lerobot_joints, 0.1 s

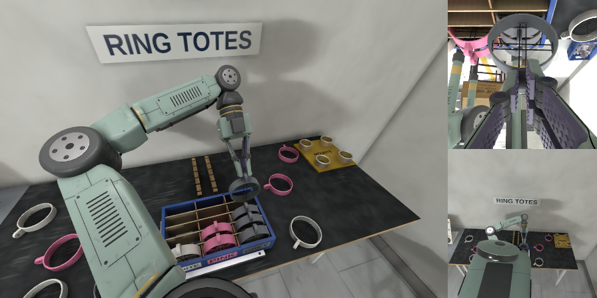R joints -37 105 79 100 31 109 -78, 536 -141 206, -67 -5 -74, 4 -100 3, 7. Torso joints 608. Base. Head -13 40. Camera 239 -19 547, 75 -17 -64, -22 -97 0
{"j1.pos": -37.2, "j2.pos": 105.4, "j3.pos": 78.9, "j4.pos": 100.0, "j5.pos": 31.0, "j6.pos": 109.2, "j7.pos": -77.5, "grip.pos": 6, "t1.pos": 608.0, "forward.pos": 0.0, "left.pos": 0.0, "turn_left.pos": 0.0, "pan.pos": -13.0, "tilt.pos": 40.1}

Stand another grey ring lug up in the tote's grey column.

{"j1.pos": -37.6, "j2.pos": 102.6, "j3.pos": 81.6, "j4.pos": 102.3, "j5.pos": 34.6, "j6.pos": 106.6, "j7.pos": -76.3, "grip.pos": 0, "t1.pos": 608.0, "forward.pos": 0.0, "left.pos": -0.2, "turn_left.pos": 0.0, "pan.pos": -13.0, "tilt.pos": 40.1}
